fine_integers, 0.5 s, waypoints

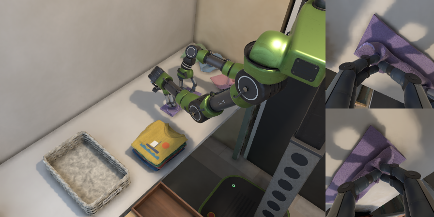R 558 -130 856, -39 8 -92, -69 -69 24, 0, tips 0 -6 141, 12 8 144, -12 7 144. L 564 6 856, -41 -3 -91, 45 -88 -17, 0, tips 0 6 142, 12 -8 145, -12 -7 145. Base. Camera -140 978 2050, 44 -54 -72, -77 -64 1
55823,-13044,85607,27399,-12009,-6110,0,0,-597,14136,1152,813,14447,-1152,690,14405,56419,630,85556,-29120,-7472,6325,0,0,578,14176,1151,-817,14478,-1151,-723,14468,0,0,0

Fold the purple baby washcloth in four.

55158,-12976,88821,27844,-12183,-4859,0,0,1493,12797,1151,-1070,13515,-1152,-1066,13490,55744,745,88795,-29564,-7555,5169,0,0,-1540,12838,1151,1144,13488,-1151,1221,13454,1,-7,-5
